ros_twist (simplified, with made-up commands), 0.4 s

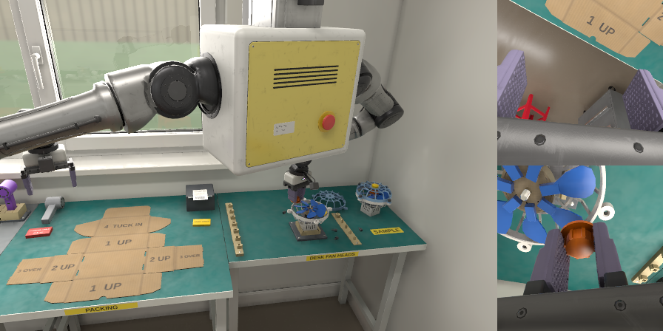R 262 -294 912, 0 0 -100, -12 99 0, 26. L 360 480 1099, 0 0 -100, 0 -100 0, 94. Base. Camera -605 426 1540, 79 -46 -41, -49 -87 3

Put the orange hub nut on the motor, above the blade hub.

right_twist: {linear: {x: -0.075, y: -0.101, z: -0.013}, angular: {x: 0.00, y: 0.02, z: 1.12}}
right_gripper: {position: 0.018}
left_twist: {linear: {x: 0.000, y: 0.000, z: 0.000}, angular: {x: 0.00, y: 0.00, z: 0.00}}
left_gripper: {position: 0.094}
cmd_vel: {linear: {x: 0.000, y: 0.000}, angular: {z: 0.000}}
